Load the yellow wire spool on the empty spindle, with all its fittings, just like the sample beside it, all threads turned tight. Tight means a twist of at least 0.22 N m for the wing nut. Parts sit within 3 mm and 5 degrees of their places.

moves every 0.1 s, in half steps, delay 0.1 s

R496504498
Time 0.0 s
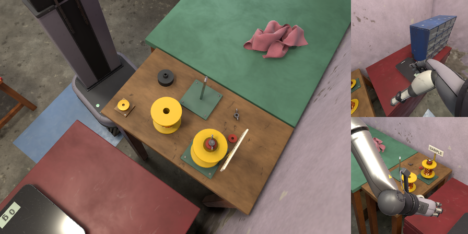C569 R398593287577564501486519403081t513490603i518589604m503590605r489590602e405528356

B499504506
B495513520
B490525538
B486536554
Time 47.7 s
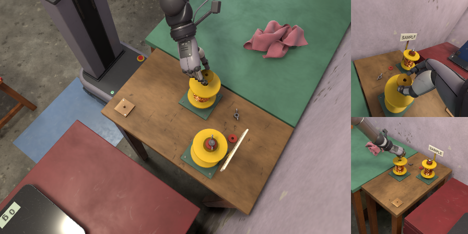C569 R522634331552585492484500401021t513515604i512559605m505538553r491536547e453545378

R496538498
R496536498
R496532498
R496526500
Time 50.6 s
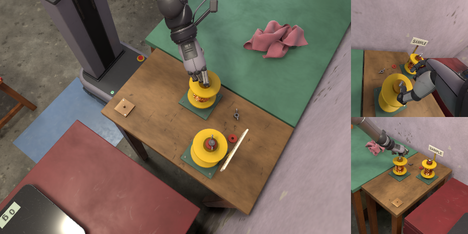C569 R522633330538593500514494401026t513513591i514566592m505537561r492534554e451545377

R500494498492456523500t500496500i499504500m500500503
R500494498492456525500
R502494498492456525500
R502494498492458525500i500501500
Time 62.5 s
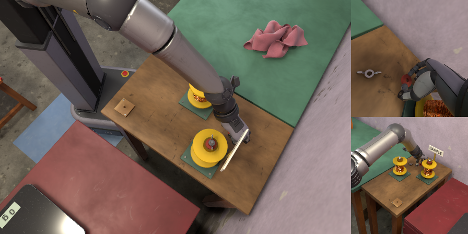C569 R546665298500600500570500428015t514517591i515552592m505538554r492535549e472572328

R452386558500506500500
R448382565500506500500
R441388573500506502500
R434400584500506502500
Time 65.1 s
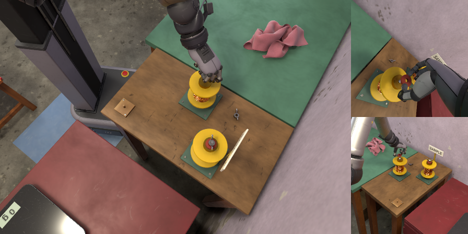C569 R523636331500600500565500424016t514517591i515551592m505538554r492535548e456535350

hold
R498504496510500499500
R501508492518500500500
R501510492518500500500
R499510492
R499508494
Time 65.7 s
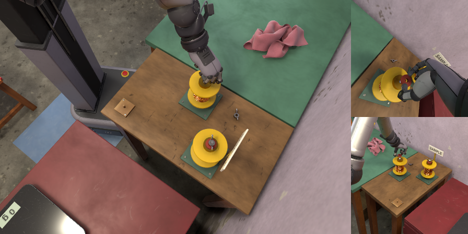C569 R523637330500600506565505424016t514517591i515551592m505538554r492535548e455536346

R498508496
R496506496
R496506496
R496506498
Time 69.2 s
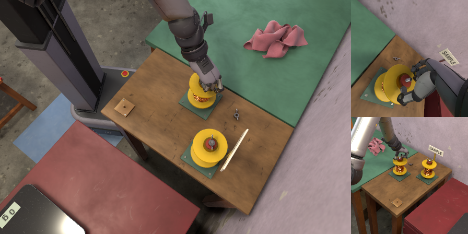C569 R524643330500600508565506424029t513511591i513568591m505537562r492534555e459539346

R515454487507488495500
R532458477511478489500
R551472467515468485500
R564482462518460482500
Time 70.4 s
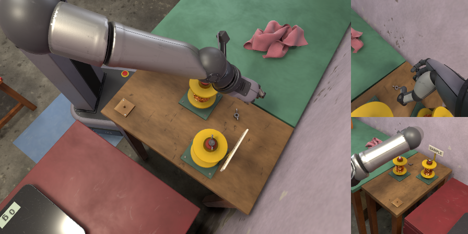C569 R546636319511594533593502463029t513511591i513568591m505537562r492534555e448566308

R507612489
R501618494
R496604498
R496584500
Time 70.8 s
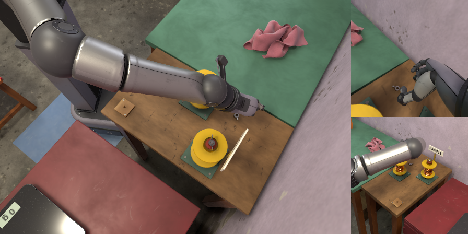C569 R549651316512593535594500467029t513511591i513568591m505537562r492534555e452579306

R496554500
hold
hold
hold
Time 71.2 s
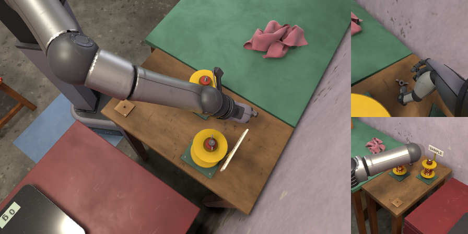C569 R549662316512593536595500467029t513511591i513568591m505537562r492534555e454585307

hold
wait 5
R498500500t501500501i500501502
Rt501497506i499505508
Rt503490511i499513512
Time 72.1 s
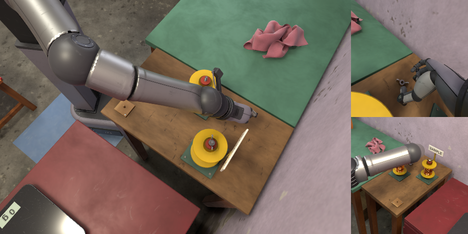C569 R549662316512593535595500467030t513510591i513569592m505537562r492534555e455586307

R496500500t499483512i500516511
Rt500483507i501513505
Rt499489502i501506501
Rt499495499i501503499
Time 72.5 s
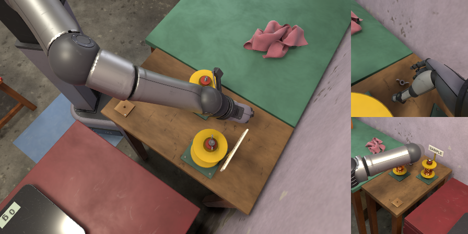C569 R549662316512593535595500467056t514493604i512587604m505537562r492534555e455586307

hold
hold
Rt500499500i500502499
hold
hold
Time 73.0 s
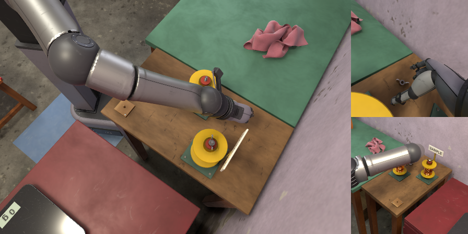C569 R549662316512593535595500467059t513490603i513587605m505537562r492534555e455585307

hold
R498502500t500501500i500499500
R502512498t500509501i500491500
R506526497t500511501i500489500
R509536495t500515501
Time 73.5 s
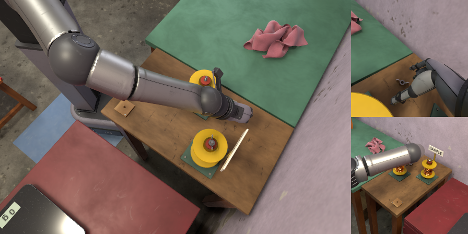C569 R550662316512593535595500467055t513492604i513582606m505537562r492534555e455586307

R507540495t500513500i500491499
R505540494t500512500i500488500
R500534496t500512500e515540513
R498524498t500504500i500496500e513532511
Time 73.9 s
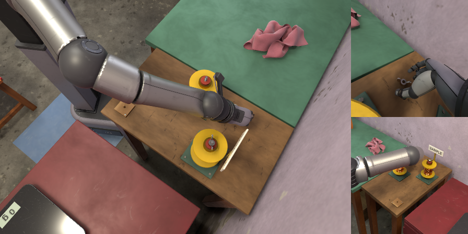C569 R551668316512593536595500467032t513508604i513569605m505537562r492534555e457591309

Ri500498500e509522509
R496506498t500502500
Rt499500500i500498500
Rt500506499i500494499m500500499r500500499
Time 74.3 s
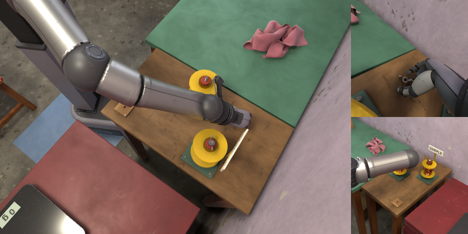C569 R551671316512593536595500467025t513513605i513563605m505537562r492534555e457594309

Rt500508499i500492499m500500497r500500497
Rt500509499i500491499
Rt500512498i501489498m500500497
Rt500512498i501489497m500500497r500500498
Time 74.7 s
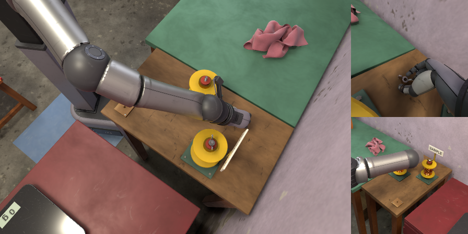C569 R551671316512593536595500467015t513519604i513556605m505537560r492534553e457595309

Rt500511498i501490497r500500498
Rt501508498i501492498m500500497r500500498
Rt501509498i501492498r500500498
R498496500i502491498m500500498r500500498
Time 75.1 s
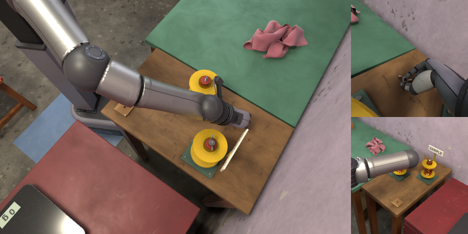C569 R551671316512593535595500467004t513526603i513549603m505537557r492534551e457595309

R498480500t501510497i502490497m500500498r500501498
R496458502500502500500i502489497r500501498
R489434505500508500500t501511497i501489496m500501498
R481420510500514500500r500501499
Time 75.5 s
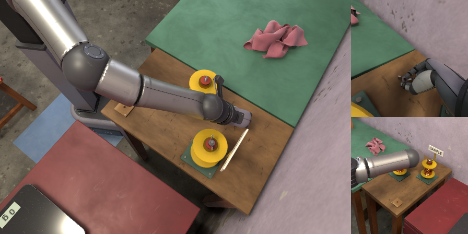C569 R552669316513593536594500467004t513527603i514549604m505537554r492535548e456593308

R473412514500522500500
R466412517500528500500e518352548
R460414516500532502500
R457420510500532502500e517360574
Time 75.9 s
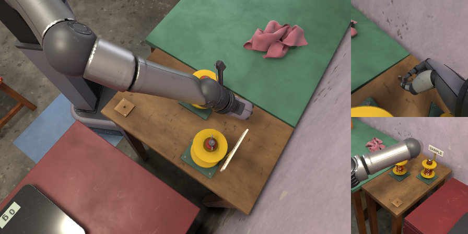C569 R549657318516593534591500459004t513526604i513549604m505538553r492536547e455577309

R460426502500532502500e490408539
R464436503500530500500e470450503
R465444507502528498500
R460436516500528498500
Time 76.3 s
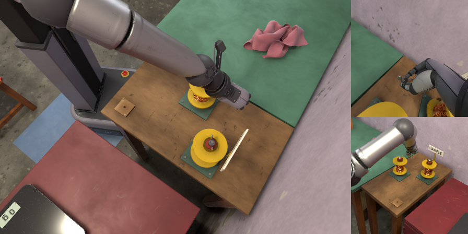C569 R544645320520593531583500445004t513526604i513549604m505538553r492536547e454559316

R447426527500532500500
R428424535500536500500
R412434542500538500500
R408456542500530500500
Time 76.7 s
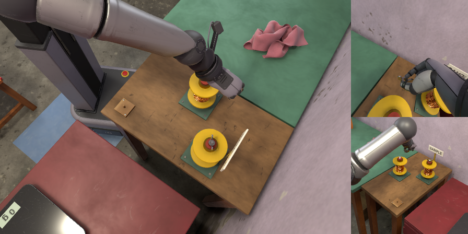C569 R538634323526593528573500432004t513526604i513549604m505538553r492536547e445552314

R414478538
R435498528
R458512518
R477518508
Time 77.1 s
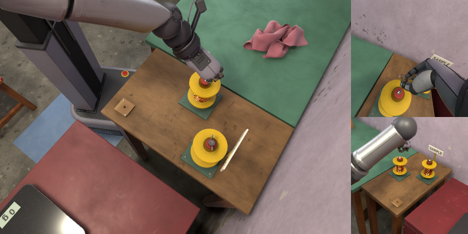C569 R525629329530592524564500423004t513526604i513549604m505538553r492536547e436548313

R488522503
R492518499
hold
R496506498
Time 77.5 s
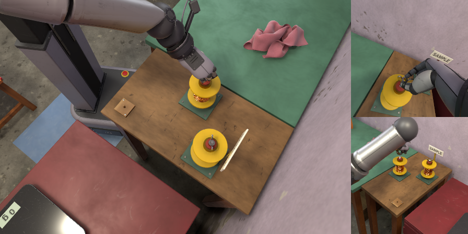C569 R523632331529593524564500423004t513526604i513549604m505538553r492536547e436549312

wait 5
R496500496
hold
hold
R495506493
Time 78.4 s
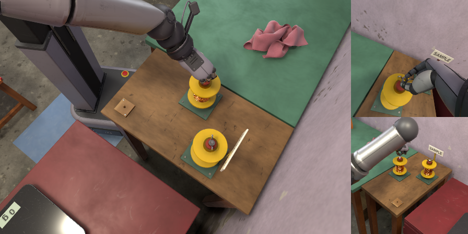C569 R523632331529593524564500423004t513526604i513549604m505538553r492536547e436549312

R493510493
R493514493
R495512493
R497510494
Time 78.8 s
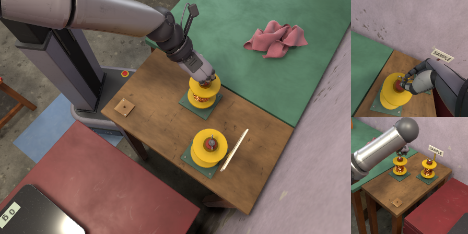C569 R523633330529593524564500423004t513526604i513549604m505538553r492536547e436550311

hold
R498506496
R496506496
hold
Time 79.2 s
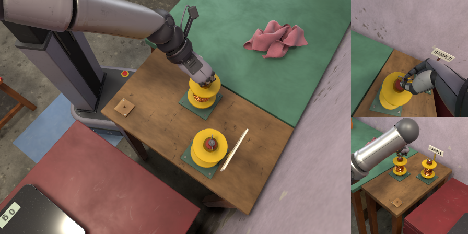C569 R523634330529593524564500423004t513526604i513549604m505538553r492536547e437551311

R496506498
R496506498
R498506498
hold
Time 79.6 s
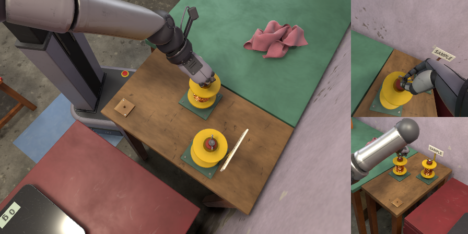C569 R523635330529593524564500423004t513526604i513549604m505538553r492536547e437551310

hold
R496502496
hold
hold
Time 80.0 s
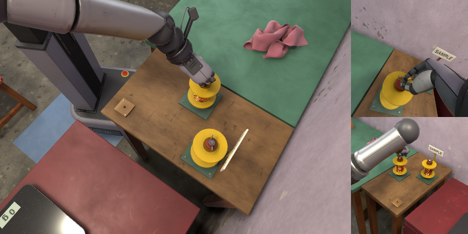C569 R523635330529593524564500423004t513526604i513549604m505538553r492536547e437551310

hold
R496508496
R496514496
R496514496
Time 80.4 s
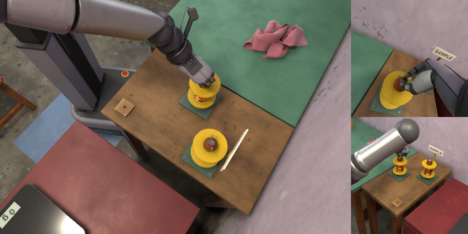C569 R523636330529593524564500423004t513526604i513549604m505538553r492536547e437551310

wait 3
Rt500510497i501492497
Rt500503499i500497499
R496502496t500499500i500501500
Rt500498500i500502500
R496502498t500497500i500504500
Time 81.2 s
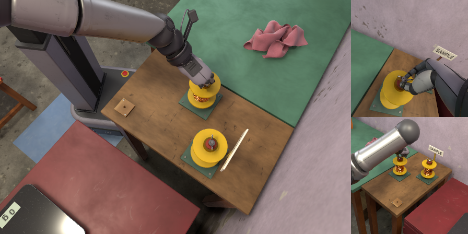C569 R523637330529593524564500423006t514524604i513549604m505538553r492536547e438552310

Rt500496500i500505500
Rt499488500i499514501m500499504r500499503
Rt499481500i499522501r500498505
Ri499521501m500500506r500498506
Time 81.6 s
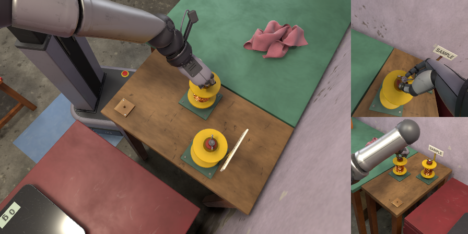C569 R523637330529593524564500423014t514519604i513555604m505537553r492536548e438552310

Rt500489500m500500505r500499505
Rm500500505
Rr500500502
Rm500500502
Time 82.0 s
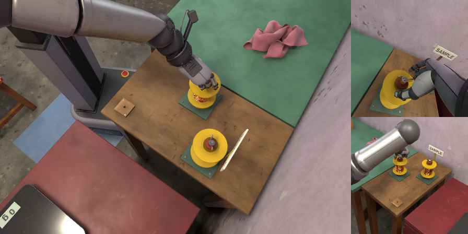C569 R523637330529593524564500423041t513503604i512575605m505537560r492534554e438552310

hold
R494500497
R492500497495500506500
R488498499491502509500
R486498501489500515500
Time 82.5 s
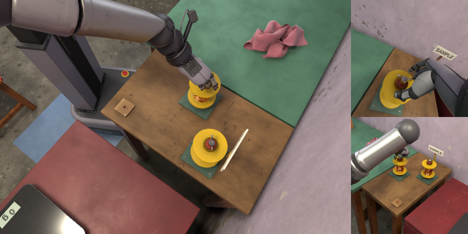C569 R522637330528593523564500423042t513502604i512576605m505537562r492534555e438552310

R482498502486500517500
R480500502486500517500e529476537
R478500504486500517500e529478537
R477500508486500517500e529480537
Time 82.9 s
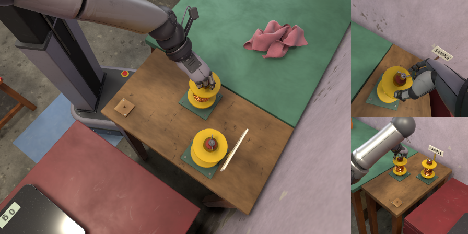C569 R520637330520597516564500423042t513502604i512576605m505537562r492534555e440548315

R477500510486500517500
R477500514484500517500
R478500516484500517500
R480500518486500517500
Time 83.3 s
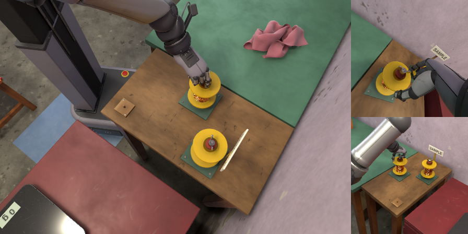C569 R516637332511599509564500423042t513502604i512576605m505537562r492534555e443545319

R482500520486500517500
R482500522489500515500
R484500525491500513500
R487502529
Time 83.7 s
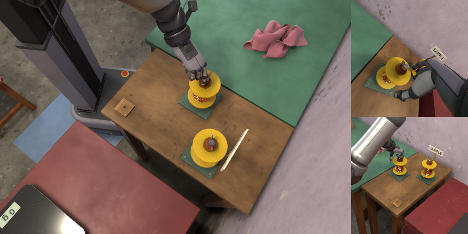C569 R514637335503600502563500423043t513502604i512579605m505537562r492534555e446542325

R493502531i502496500
R503502532i502495501
R515502532
R530502523i502495501
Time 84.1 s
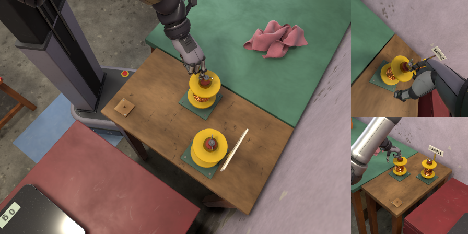C569 R513637339500600500563500422043t513502604i512578605m505537562r492534555e449541328

R541502512
R543502492
R541502474
R524502456i502502500
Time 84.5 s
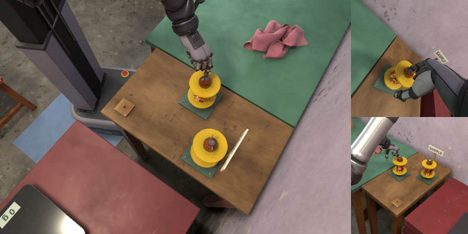C569 R519637341500600500563500422039t513502604i513571606m505537562r492534555e453542331

R503502446i501505500
R479502450i500506500
R461500462i500507499
R449500483i499506499
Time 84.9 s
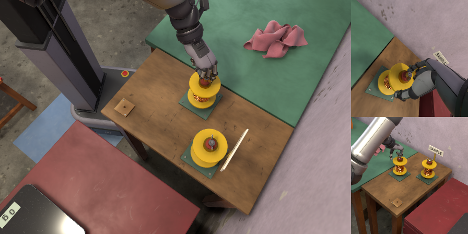C569 R520637335500600501564501423040t513502604i515573606m505537562r492534555e452543328

R447502503
R457502526
R472502540i498498500
R496500546i498496500
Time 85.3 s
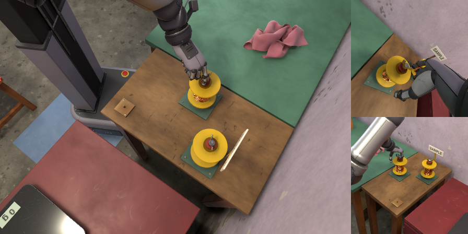C569 R513638335500600501564500423044t513502604i514582605m505537562r492534555e447541326

R516502544i498494501
R533502531500500500500i499493501
R545502514i501493501
R551502495
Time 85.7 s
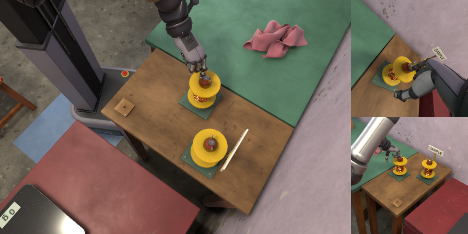C569 R514637341500600500562500422042t513502604i510577605m505537562r492534555e451541330

R547504474i503498501
R522502454i503502501
R499502446i503504500
R475500449i501506500
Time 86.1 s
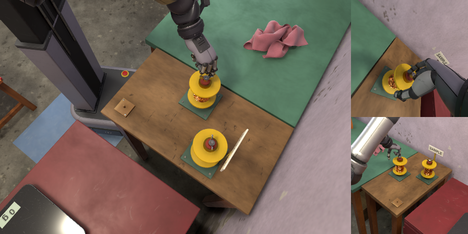C569 R521638338500600500563500423039t513502604i513570606m505537562r492534555e454543330

R459500464i500507499
R449502485
R449502505i499504499
R459502526
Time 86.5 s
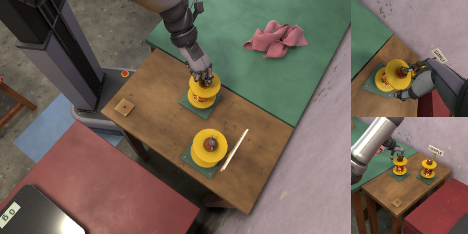C569 R516638334500600500564500423043t513502604i515579605m505537562r492534555e449542326

R476502542i498498500
R498500546i498496500
R518500544i498494501
R536500527i499493501
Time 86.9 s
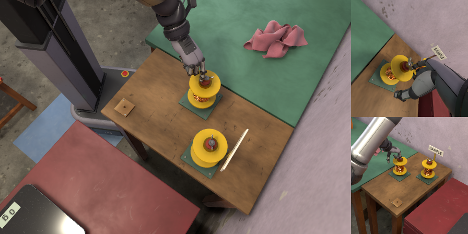C569 R513638339500600500563500422044t513502604i512581604m505537562r492534555e449541328

R547500510i501493501
R551502491i503495501
R541504470i503499501
R520504454i503503501
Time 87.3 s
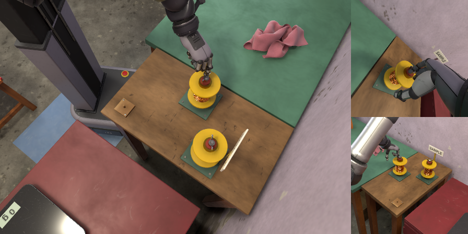C569 R519638341500600500563500422039t513502604i511570605m505537562r492534555e453542331

R497502445i502505500
R476500452i501506500
R465500465i500507499
R463500483i499506499
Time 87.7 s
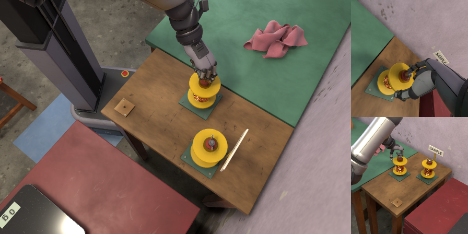C569 R520638335500600500564500423040t513502604i515574606m505537562r492534555e452543328

R466502495i499504499
R476502500i498501499
Ri498499500
Ri498497500
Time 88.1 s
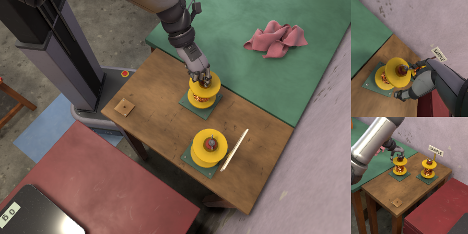C569 R515638334500600500564500423044t513502604i514581605m505537562r492534555e449542326

R494500497i498496501
Ri498495501
Ri499495501
Ri499494500
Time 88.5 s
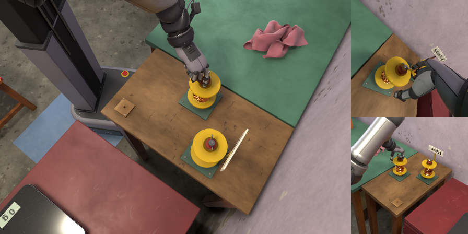C569 R515638334500600500563500423043t513502604i512579605m505537562r492534555e448542326

Ri500495500
R492500503i500495500
R485500509
R480500518
